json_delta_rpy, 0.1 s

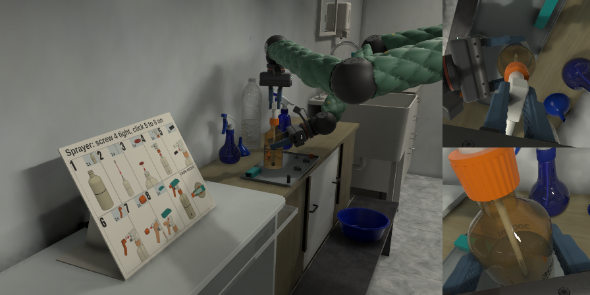R 864 207 96, 81 46 -38, 49 -87 0, 71. L 860 202 241, 0 0 -100, 98 19 0, 17. Base. Camera 279 1684 535, 46 -84 -28, -88 -48 0

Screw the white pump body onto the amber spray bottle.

{"right": {"grip": 0.55}, "left": {"position": {"x": -0.6, "y": 0.6, "z": -3.1}, "grip": 0.00}}
